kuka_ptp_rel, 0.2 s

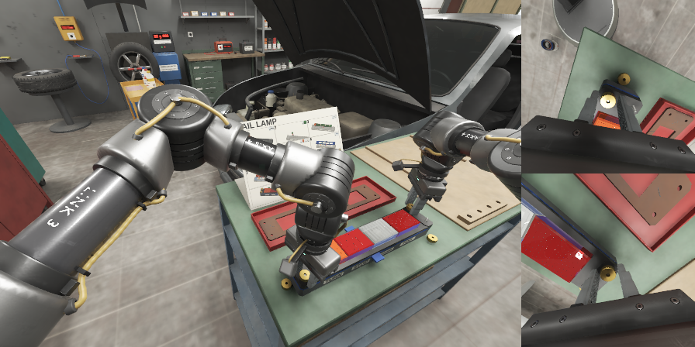R joints 102 18 -146 40 -60 47 -147, 688 -403 65, 0 0 -100, 100 -7 0, 34. L joints 105 -9 -104 98 -72 12 149, 421 -59 66, 0 0 -100, 74 67 0, 34. Torso joints 764. Base. Camera 137 10 555, 80 10 -59, 12 -99 0

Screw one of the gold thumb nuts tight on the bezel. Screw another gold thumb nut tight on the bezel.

R: PTP_REL {A1 -0.01, A2 -0.04, A3 -0.05, A4 -0.05, A5 0.02, A6 0.05, A7 0.02}
R: GRIP(0.0)
L: GRIP(0.0)
